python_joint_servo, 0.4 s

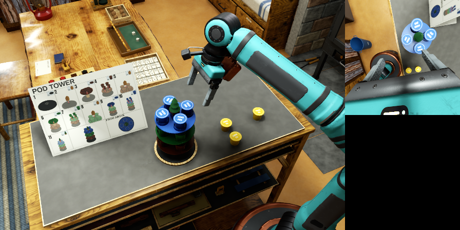R joints -20 -10 81 16 101 123, 483 217 386, 4 30 -95, 99 -15 0, 100. Camera -93 673 1097, 57 -35 -75, -55 -84 -2
arm.servo_j([-0.350, -0.183, 1.409, 0.276, 1.757, 2.143])
arm.gripper.move(0.100)

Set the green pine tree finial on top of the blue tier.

finish()
